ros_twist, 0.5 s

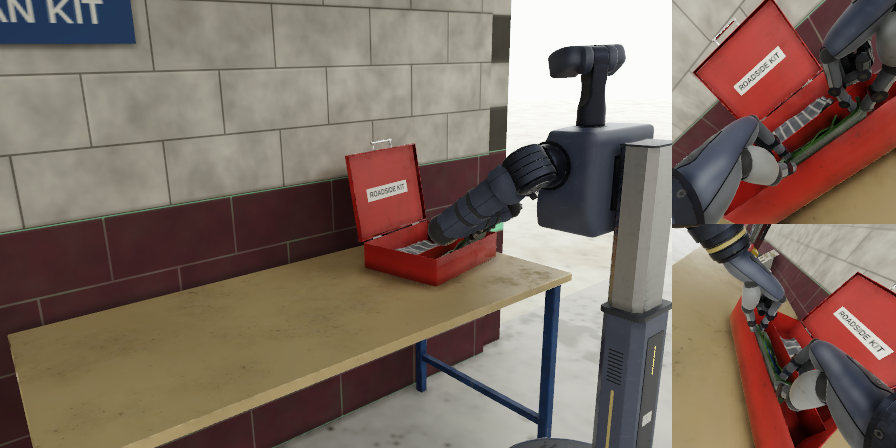R 539 -183 137, 13 27 -96, 43 85 30, 0, tips 16 43 122, 16 57 125, 7 45 62, -10 43 56, -22 42 51. L 516 -50 133, 39 4 -92, -91 -11 -39, 0, tips 16 -35 126, 17 -52 126, 6 -44 69, -10 -41 62, -22 -40 56. Base. Camera -775 1375 697, 80 -54 -25, -56 -82 -4

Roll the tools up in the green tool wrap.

right_twist: {linear: {x: 0.000, y: 0.000, z: -0.001}, angular: {x: 0.00, y: 0.00, z: 0.00}}
right_gripper: {position: 0.000}
right_thumb: {thumb_x: 0.000, thumb_y: 0.000, thumb_z: 0.000}
right_index: {index_x: 0.000, index_y: 0.000, index_z: 0.000}
right_middle: {middle_x: 0.000, middle_y: 0.000, middle_z: 0.000}
right_ring: {ring_x: 0.000, ring_y: 0.000, ring_z: 0.000}
right_little: {little_x: 0.000, little_y: 0.000, little_z: 0.000}
left_twist: {linear: {x: -0.001, y: 0.002, z: -0.001}, angular: {x: 0.00, y: 0.00, z: 0.00}}
left_gripper: {position: 0.000}
left_thumb: {thumb_x: 0.000, thumb_y: 0.000, thumb_z: 0.000}
left_index: {index_x: 0.000, index_y: 0.000, index_z: 0.000}
left_middle: {middle_x: 0.000, middle_y: 0.000, middle_z: 0.000}
left_ring: {ring_x: 0.000, ring_y: 0.000, ring_z: 0.000}
left_little: {little_x: 0.000, little_y: 0.000, little_z: 0.000}
cmd_vel: {linear: {x: 0.000, y: 0.000}, angular: {z: 0.000}}
